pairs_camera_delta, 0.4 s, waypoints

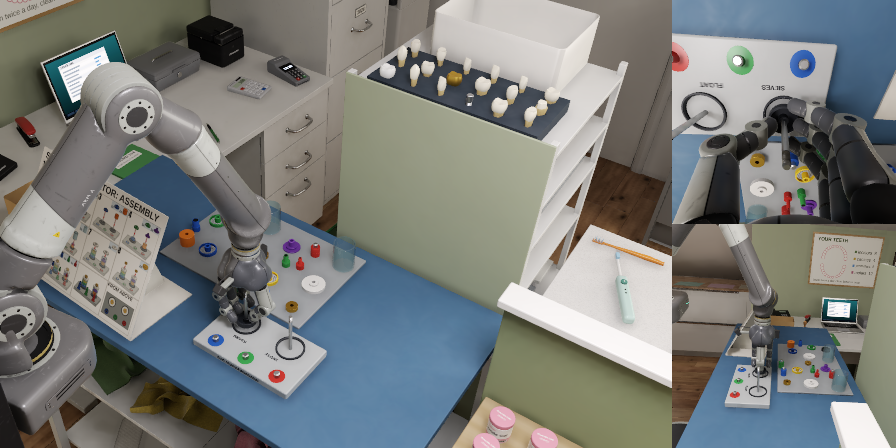R -200 192 1667, -7 76 64, -82 -41 39, 21, tips 0 -21 175, 30 13 177, 0 23 180, -30 13 177. Base. Camera 1274, 4 -78 -63

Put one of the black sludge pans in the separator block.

position x=+0 y=+6 z=+5 rotation rx=+0.2 ry=+0.2 rz=-0.1 grip=-15 thumb thumb_x=+0 thumb_y=+7 thumb_z=-3 index index_x=+0 index_y=+0 index_z=+0 middle middle_x=+0 middle_y=-9 middle_z=-3 ring ring_x=+0 ring_y=+0 ring_z=+0 | base forward=+0 left=+0 turn_left=+0.0
